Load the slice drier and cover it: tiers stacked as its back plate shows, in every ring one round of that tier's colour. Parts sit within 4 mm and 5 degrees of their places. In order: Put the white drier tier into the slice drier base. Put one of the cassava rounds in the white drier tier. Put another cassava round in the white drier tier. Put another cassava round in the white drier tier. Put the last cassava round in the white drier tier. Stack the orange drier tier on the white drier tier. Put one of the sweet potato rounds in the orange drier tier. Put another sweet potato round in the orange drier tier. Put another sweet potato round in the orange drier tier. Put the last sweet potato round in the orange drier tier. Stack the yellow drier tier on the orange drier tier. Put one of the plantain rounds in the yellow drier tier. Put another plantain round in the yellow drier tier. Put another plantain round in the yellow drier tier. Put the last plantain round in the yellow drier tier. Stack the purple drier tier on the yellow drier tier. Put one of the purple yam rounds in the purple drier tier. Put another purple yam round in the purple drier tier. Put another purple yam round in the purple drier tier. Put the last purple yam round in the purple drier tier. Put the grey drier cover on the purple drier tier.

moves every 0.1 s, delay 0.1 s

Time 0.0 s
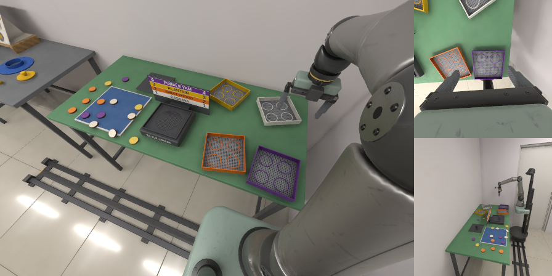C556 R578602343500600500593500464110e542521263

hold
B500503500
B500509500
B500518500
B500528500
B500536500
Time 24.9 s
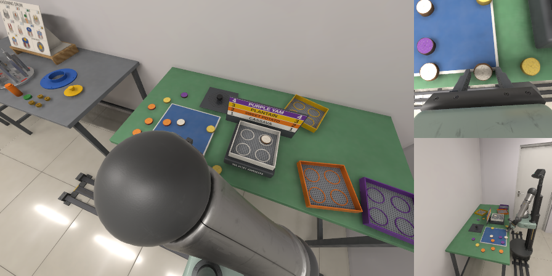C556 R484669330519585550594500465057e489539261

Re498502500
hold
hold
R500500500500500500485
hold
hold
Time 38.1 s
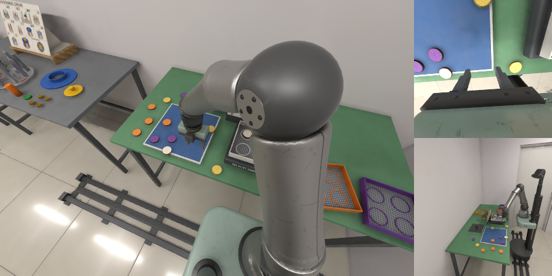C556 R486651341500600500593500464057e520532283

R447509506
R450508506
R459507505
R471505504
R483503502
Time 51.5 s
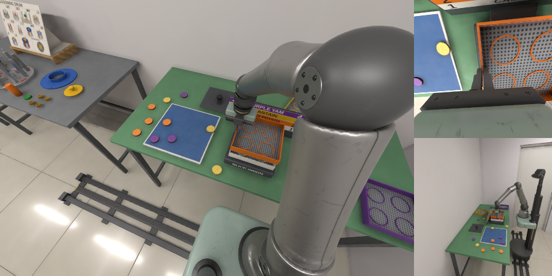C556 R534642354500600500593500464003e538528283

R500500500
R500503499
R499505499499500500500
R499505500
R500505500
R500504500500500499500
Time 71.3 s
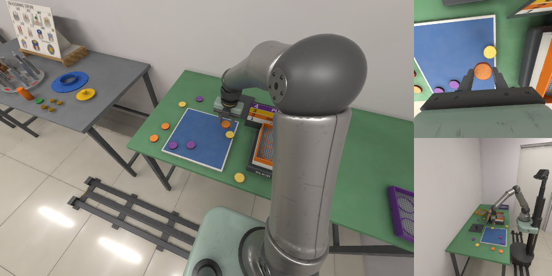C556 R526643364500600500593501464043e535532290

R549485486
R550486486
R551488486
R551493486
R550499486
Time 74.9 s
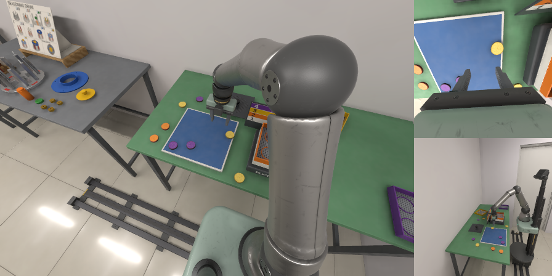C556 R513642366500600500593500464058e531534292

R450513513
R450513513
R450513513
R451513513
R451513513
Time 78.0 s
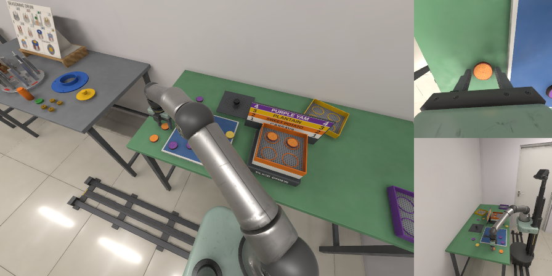C556 R445672384500600500593500464044e494580314

hold
R500496500
R501487499
R510480496
R525477490
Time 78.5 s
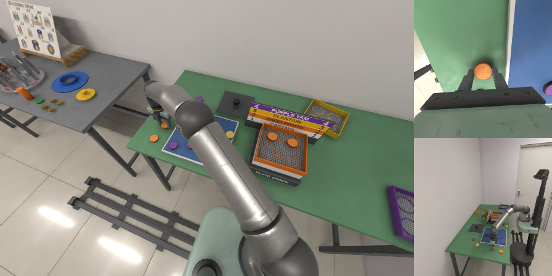C556 R446668383500600500593500464043e494579314

R537478484
R544480481e521455482
R546484480e523459482
R548486480
R549487479
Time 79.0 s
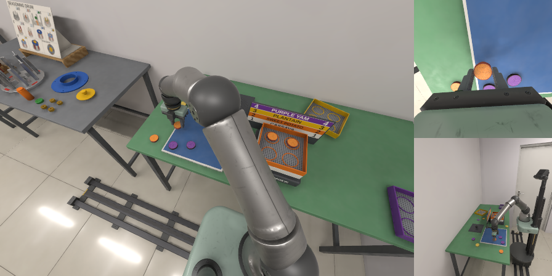C556 R468658374499600500593501464043e505556306

R548487479
R548487479
R548488479
R548488479
R548488480
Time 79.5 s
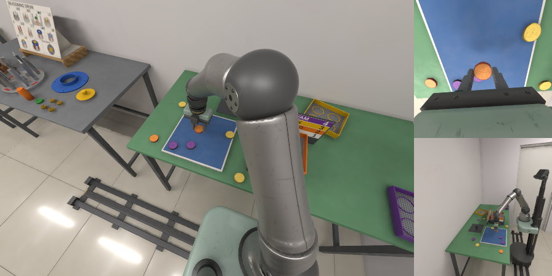C556 R495651362499600500593501464043e520539295

R548488480
R548488479
R548488479
R548488479
R548488480
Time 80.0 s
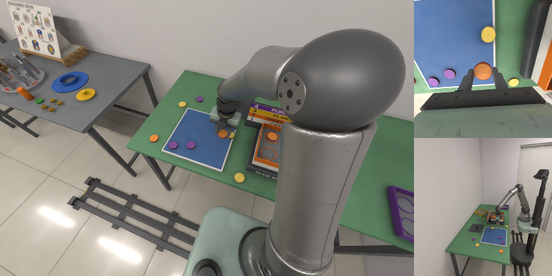C556 R521644350499600500593501464043e534529283

R548488480
R548488479
R548488479
R548488479
R548488480
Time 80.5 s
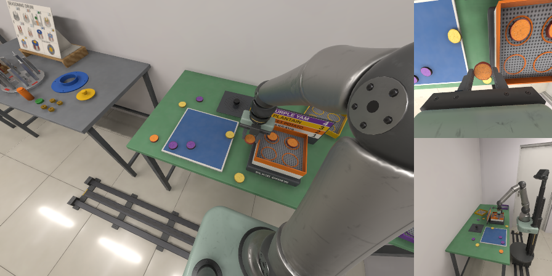C556 R548638339499600500593501464043e544523269

R548489480
R549491479
R549497479
R548504480
R541514483
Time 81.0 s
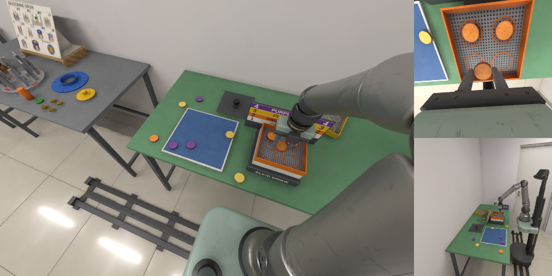C556 R572633328499600500593501464043e549520260

R529526487
R517530493
R507525497
R501516499
R499509501
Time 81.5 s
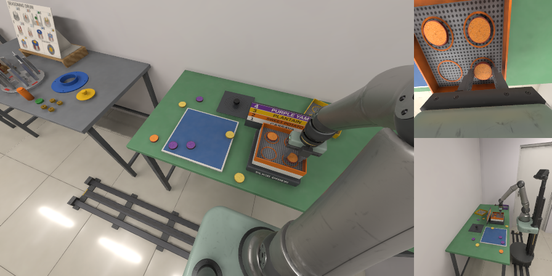C556 R586646322499600500593500464043e554522268

R499504500
R500501500
R500500500
hold
hold
R500500500500500500515
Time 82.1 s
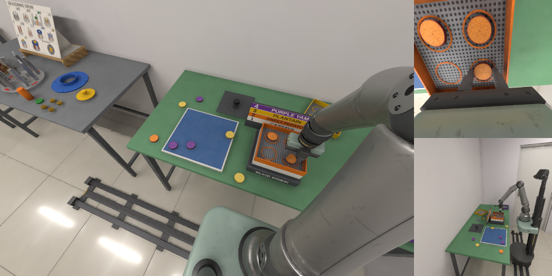C556 R586648322500600500593500464043e554523270

hold
hold
hold
R500495500
R500486500
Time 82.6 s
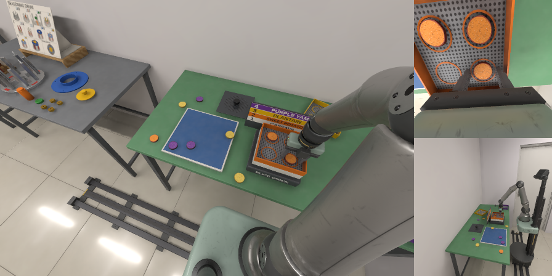C556 R586648322500600500593500464058e554523270

R493478502
R482472505
R469474508
R458484511
R451495514
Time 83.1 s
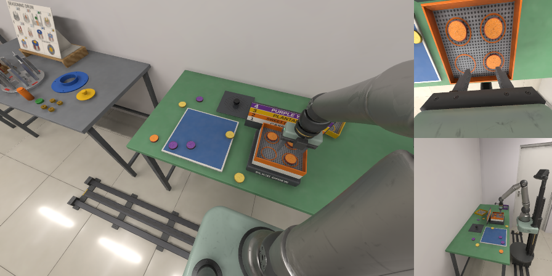C556 R576636325500600500593500464058e550520260

R449502514
R450506513
R450508514
R450509514
R450510513
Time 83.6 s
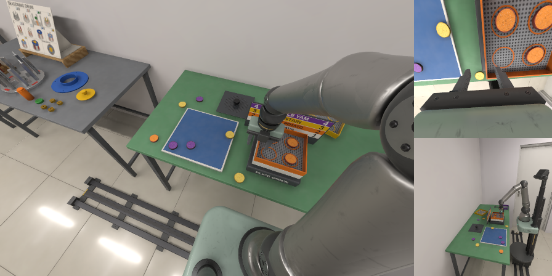C556 R548638333500600500593500464058e546521262

R451510513
R450509514e482507519
R450509514
R450509513
R451510513
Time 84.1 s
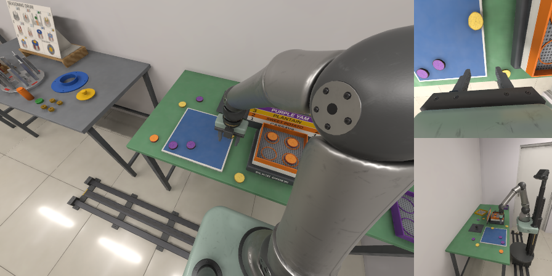C556 R521643340500600500593500464058e537524273

R450510514
R450509514
R451509513
R450509513
R450510514
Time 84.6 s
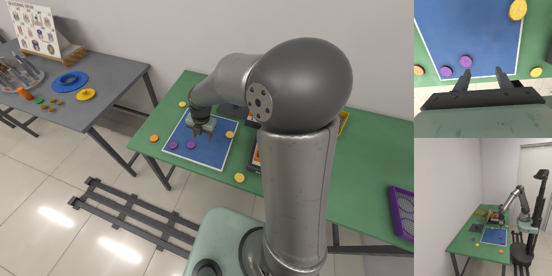C556 R493648348500600500593500464058e525531284

R451510514
R450509514
R450509513
R450510513
R451510514500500500500
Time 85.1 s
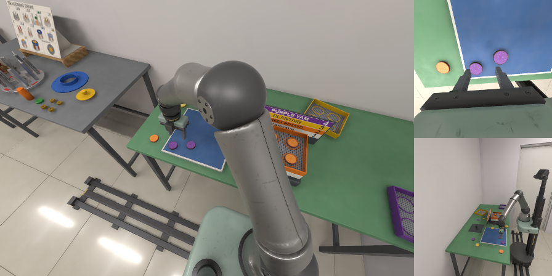C556 R465653355500600500593500464058e510542294

R450510514
R452509513
R457508511
R466507509
R476505507
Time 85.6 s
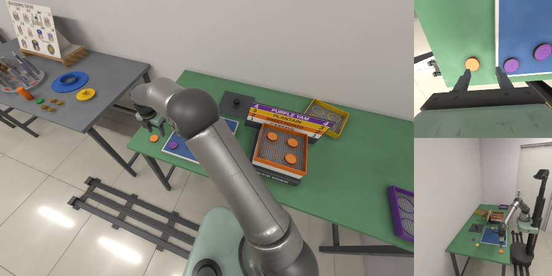C556 R440658362500600499593499464058e495559301

R485502505
R491501502
R496501501
hold
hold
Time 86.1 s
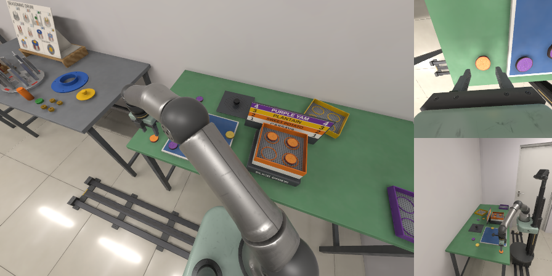C556 R434660364500600499593500464058e490566303

R500500500
hold
R500504500
R501510500
R501517500
R501523500
R500522500
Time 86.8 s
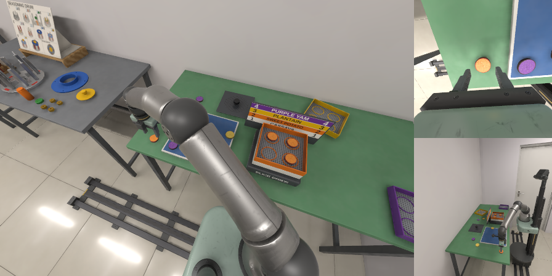C556 R434662364500600500593500464058e490568304

R500516500
R500510500
R500506500
R500503499
hold
